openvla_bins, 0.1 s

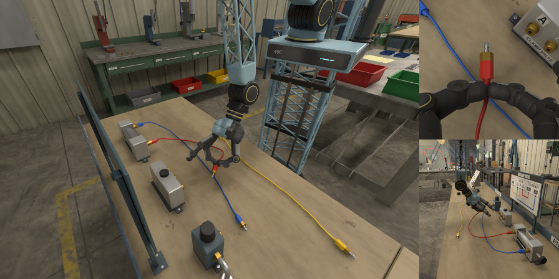R 23 91 717, -34 93 15, -93 -36 10, 0, tips 0 -13 159, 30 95 176, 0 7 161, -30 95 176. Base. Camera 1439, -1 -80 -60

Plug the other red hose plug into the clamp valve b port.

120 124 135 126 140 133 0 128 128 128 128 128 128 128 128 128 128 128 128 128 128 128
